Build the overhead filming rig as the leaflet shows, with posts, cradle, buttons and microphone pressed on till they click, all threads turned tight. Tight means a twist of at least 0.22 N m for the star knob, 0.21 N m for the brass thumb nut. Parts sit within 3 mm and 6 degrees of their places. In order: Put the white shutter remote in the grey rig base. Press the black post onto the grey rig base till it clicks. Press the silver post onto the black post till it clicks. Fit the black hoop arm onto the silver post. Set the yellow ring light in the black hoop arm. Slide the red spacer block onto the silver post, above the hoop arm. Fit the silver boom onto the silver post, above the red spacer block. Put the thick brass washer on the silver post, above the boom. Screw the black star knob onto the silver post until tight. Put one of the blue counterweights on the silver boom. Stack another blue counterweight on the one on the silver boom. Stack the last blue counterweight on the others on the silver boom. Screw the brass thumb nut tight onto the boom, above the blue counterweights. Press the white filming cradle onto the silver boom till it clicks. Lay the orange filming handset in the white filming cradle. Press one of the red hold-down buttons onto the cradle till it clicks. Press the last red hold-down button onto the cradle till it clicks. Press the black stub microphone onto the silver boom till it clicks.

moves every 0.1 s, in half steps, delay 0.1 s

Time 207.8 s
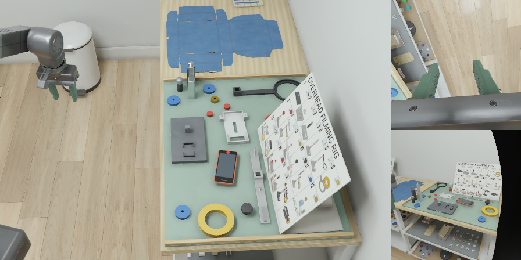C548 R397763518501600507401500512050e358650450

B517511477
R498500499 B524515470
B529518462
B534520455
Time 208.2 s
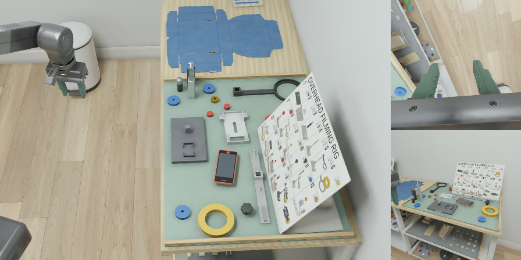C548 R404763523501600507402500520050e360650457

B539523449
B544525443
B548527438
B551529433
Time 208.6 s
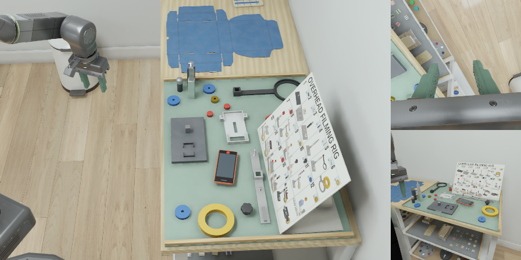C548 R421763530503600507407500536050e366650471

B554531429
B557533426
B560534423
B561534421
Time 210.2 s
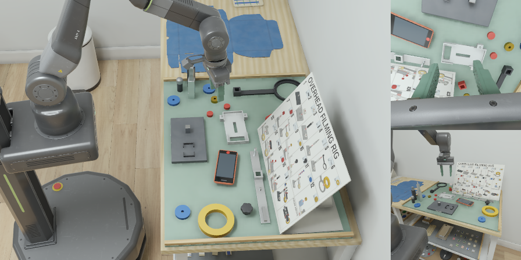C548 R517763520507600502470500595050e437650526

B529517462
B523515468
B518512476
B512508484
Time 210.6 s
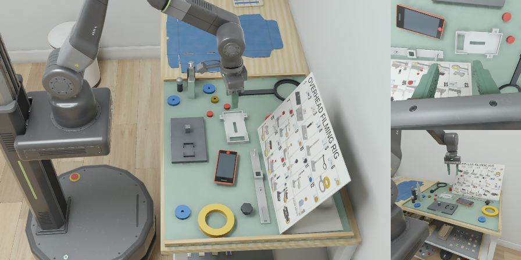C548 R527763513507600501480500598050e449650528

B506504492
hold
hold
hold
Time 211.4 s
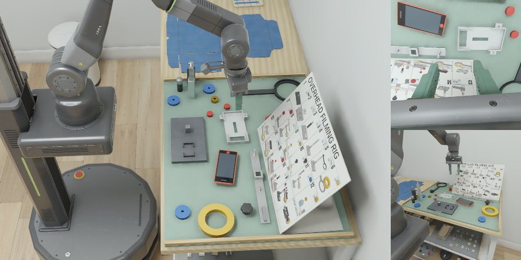C548 R530764513507600501483500598050e453650529

R539528561
R551534572
R556536575
R559538574
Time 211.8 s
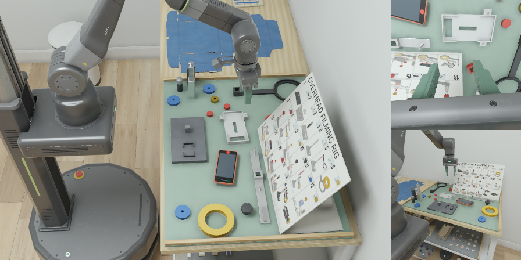C548 R540771526507600501483500598050e461655534

R564540570
R569540567
R572540561
R578538553
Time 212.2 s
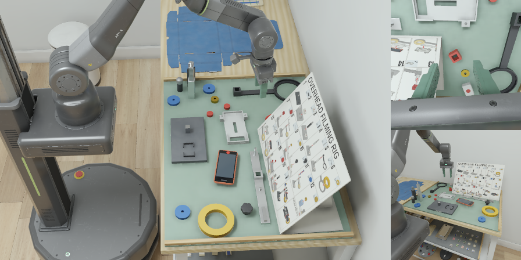C548 R555780542506600501483500598050e474666543

R582538546501498498500
R587540535502490494500
R592540527502482489500
R594538521503478488500
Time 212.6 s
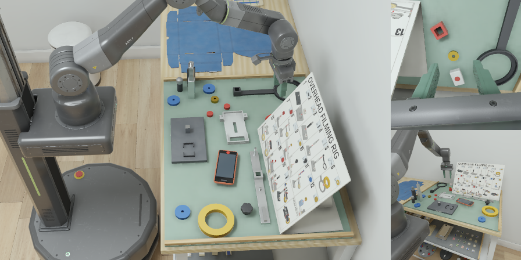C548 R574789551509600502478500597050e487683549

R594540516504476486500
R587542514506476487500
R572542511505480489500
R546536506503488492500
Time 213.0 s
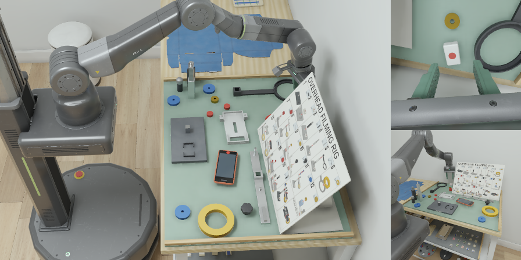C548 R594799555516598507461500592050e498703550

R523526501
R508510498
hold
R498498499
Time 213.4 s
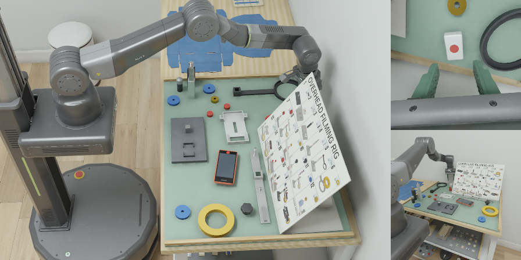C548 R599803556518598508458500591050e501713550

hold
R498500499
R497510498
R495524497
R496538495
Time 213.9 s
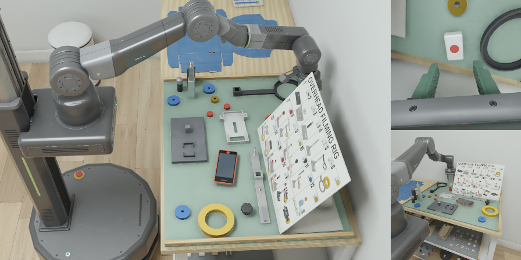C548 R599805556518598508458500591050e502714550

R498546496501500498500
R497540498
R496526499
R497512501
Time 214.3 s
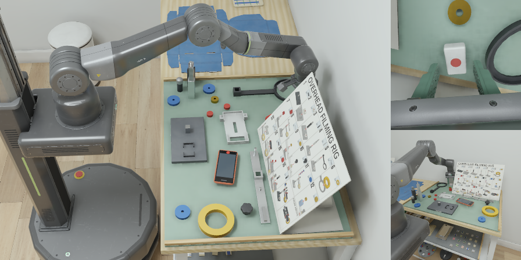C548 R599814555518598509458500591050e503718550

hold
R498498499
hold
hold
hold
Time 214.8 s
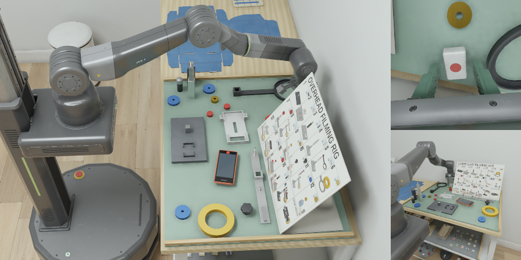C548 R599816555519598509458500591050e503719550

R498498499500500500476
hold
hold
hold
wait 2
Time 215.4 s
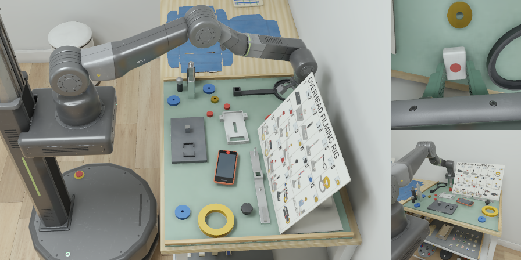C548 R599816555518598509458500591029e503719550

R498498499500500500496
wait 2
R498486499500500500492
R494472501
R472462503500498500500
R446460505500494500500
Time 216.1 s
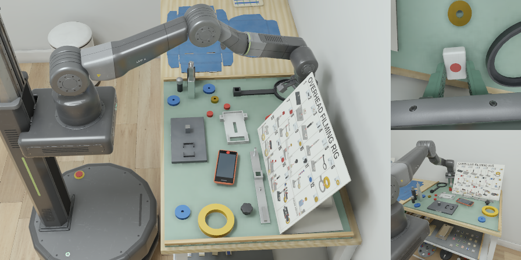C548 R599813555518598509458500591029e503717550

R422468509500490500500
R404482511500484500500
R398490514500478500500
R396492513500472500500
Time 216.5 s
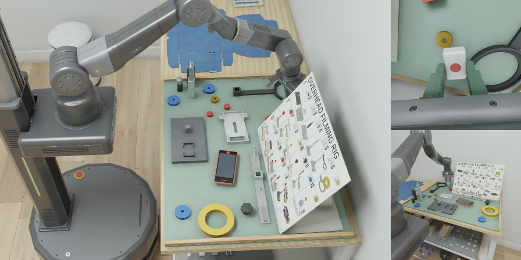C548 R583807557518598510451500587029e495697551

R395494510499468502500
R395492508501468503500
R395492500501468503500
R395492493500468500500
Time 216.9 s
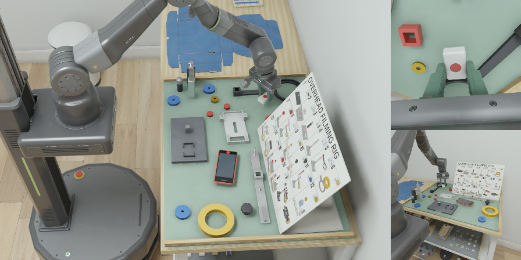C548 R560805560516598514433500574029e485682552

R397492485500468500500
R399492475499468502500
R404494461499468502500
R407492451500468500500
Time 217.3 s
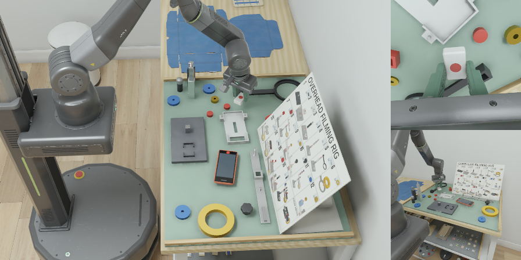C548 R537804557512598517417501555029e476671549

R414492441500468500500
R420492433499468502500
R429494425499468502500
R435494420500468500500
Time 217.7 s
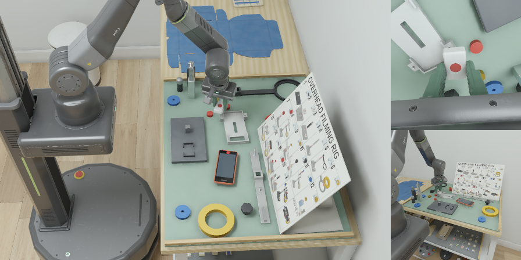C548 R518803544508598519406501533029e470663541

R440494416500468500500
R443494412499470502500
R443496412499474502500
R446498415500478500500
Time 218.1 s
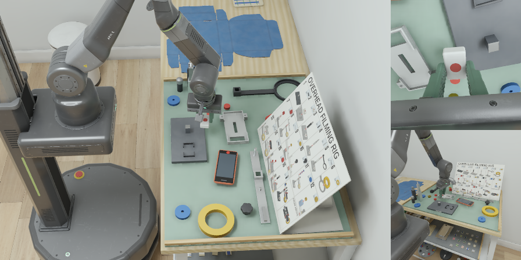C548 R505802526503598520400501510029e467660529

R450504419500484500500
R455512430497490501500
R469516453497494501500
R484516477
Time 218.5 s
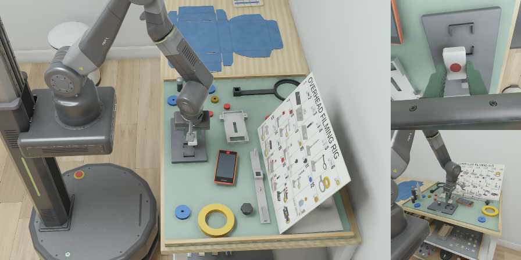C548 R494803508500598521400501497029e465659517

R493510493
R498504499
hold
hold
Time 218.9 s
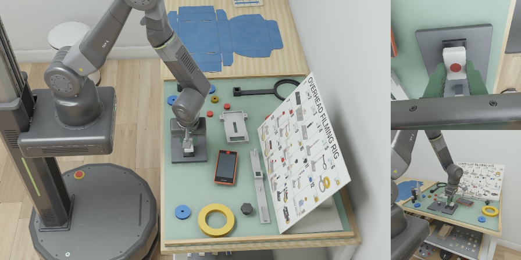C548 R492805505500598520400501496029e467661515

hold
hold
R497508508502500501500
R495518511
R497522508
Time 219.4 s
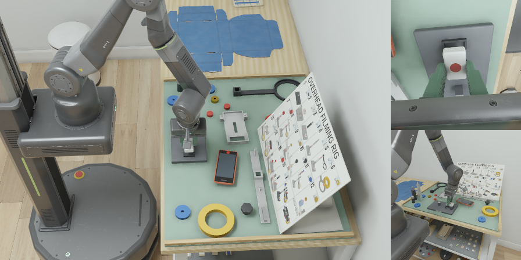C548 R492807506499598521400500496029e468661515

R498522503
R499518502
R499512502
R497506501
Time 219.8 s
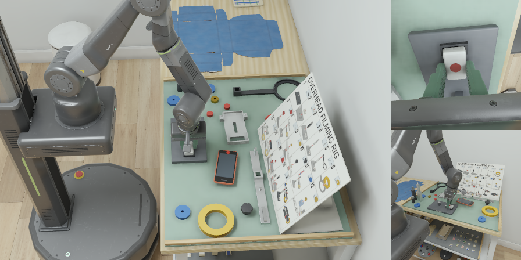C548 R492811507499598521400500496029e472665514

R497502501
hold
hold
R499500502500500500517
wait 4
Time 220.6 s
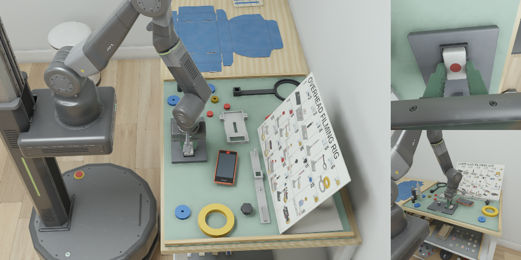C548 R492812507499598520400500496029e472665514

hold
R498492499
R498482499
R498462503
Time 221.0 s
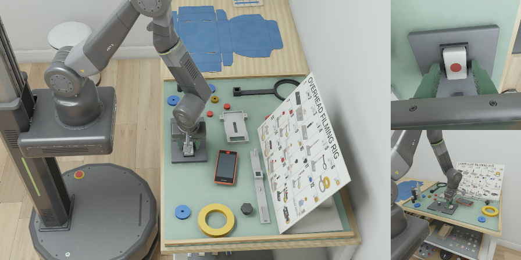C548 R492811507499598520400500496046e472665514

R497440508
R499430528500500500497
R501434558500500500497
R501444582
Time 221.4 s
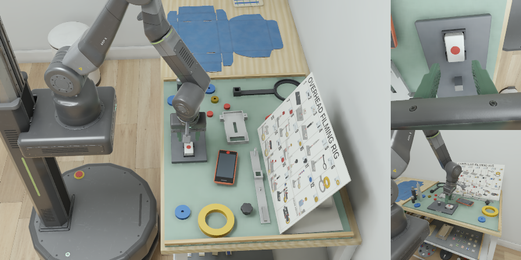C548 R492800509499598520400500496046e462657518

R500454591
R501460594
R501462594
R501462594
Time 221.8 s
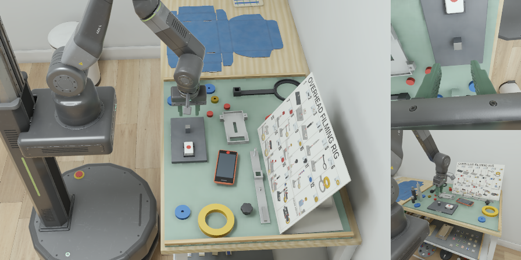C548 R493789528499598520400500496043e452649531

R503464595
R503464595
R503464595
R502466592500506500500
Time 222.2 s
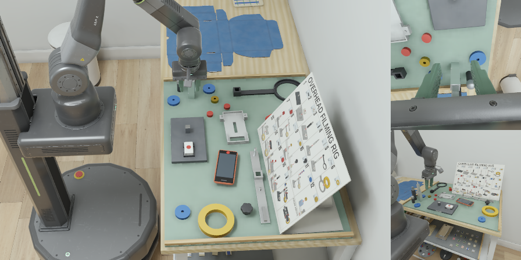C548 R493781549499598520400500496043e443646541

R503466590496516499500
R504470586490524501500
R501476582487528501500
R502488580486530503500
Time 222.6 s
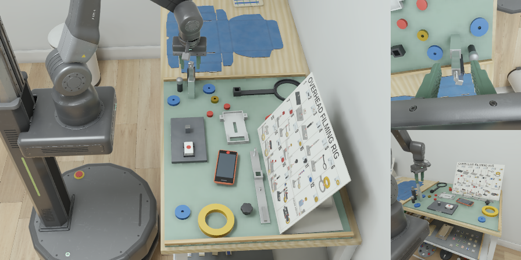C548 R494774569501599516400500507043e436644548

R502504578486532503500
R502528566486530503500
R501550546489526502500
R500554526493520503500
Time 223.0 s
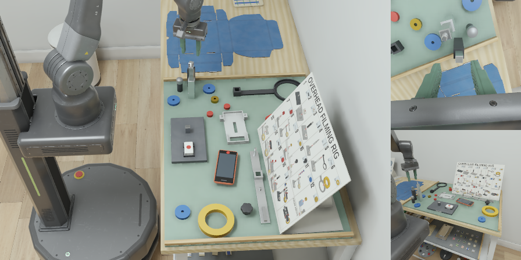C548 R495775586501600504404500529043e438648560

R497542508
R497524501
hold
hold
